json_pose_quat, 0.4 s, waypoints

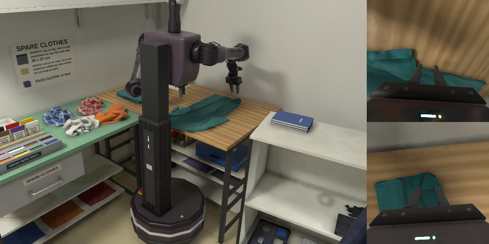R 654 -77 895, 29 -4 -96, -2 -100 4, 38. L 331 163 899, 12 0 -99, 97 23 11, 29. Base. Camera -1246 -1131 1661, 70 57 -43, 64 -77 2
{"right": {"position": [0.654, -0.077, 0.895], "rotation": [0.021, 0.989, -0.004, 0.147], "gripper": 0.038}, "left": {"position": [0.331, 0.163, 0.899], "rotation": [0.047, 0.618, 0.784, 0.036], "gripper": 0.029}, "base": [0.000, 0.000, 0.000]}

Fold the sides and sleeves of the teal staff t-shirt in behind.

{"right": {"position": [0.660, -0.079, 0.890], "rotation": [0.006, 0.986, -0.004, 0.167], "gripper": 0.034}, "left": {"position": [0.407, 0.150, 0.906], "rotation": [0.073, 0.625, 0.775, 0.059], "gripper": 0.021}}
